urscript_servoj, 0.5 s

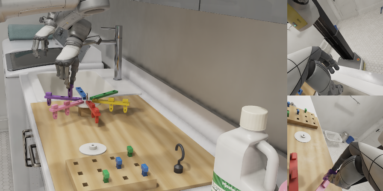R joints 97 28 -91 108 123 -95 -130, 459 -31 168, 0 -1 -100, -73 -69 0, 2, tips 16 37 134, 17 61 136, 7 49 68, -11 46 60. L joints 84 92 -98 102 135 -87 -121, 444 487 185, 0 0 -100, 73 68 0, 38, tips 14 -23 134, 26 -77 136, 7 -77 136, -11 -43 71. Torso joints 888. Base. Camera 146 -1330 541, 42 86 -30, 90 -42 4
servoj([1.6867, 0.4917, -1.5815, 1.8813, 2.1526, -1.6594, -2.2656]) # right
rq_move(250) # right
set_thumb([0.016, 0.037, 0.134]) # right
set_index([0.017, 0.061, 0.136]) # right
set_middle([0.007, 0.049, 0.068]) # right
set_ring([-0.011, 0.046, 0.060]) # right
servoj([1.4637, 1.6062, -1.7083, 1.7774, 2.3579, -1.5168, -2.1121]) # left
rq_move(162) # left
set_thumb([0.014, -0.023, 0.134]) # left
set_index([0.026, -0.077, 0.136]) # left
set_middle([0.007, -0.077, 0.136]) # left
set_ring([-0.011, -0.043, 0.071]) # left
set_torso([0.888])
set_base([0.000, 0.000, 0.0000])

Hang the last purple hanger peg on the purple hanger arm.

servoj([1.7313, 0.2001, -1.5371, 1.6571, 2.1114, -1.7491, -2.3830]) # right
rq_move(255) # right
set_thumb([0.017, 0.048, 0.131]) # right
set_index([0.020, 0.049, 0.132]) # right
servoj([1.4645, 1.6041, -1.7083, 1.7803, 2.3578, -1.5141, -2.1073]) # left
set_middle([0.007, -0.077, 0.135]) # left
set_torso([0.889])
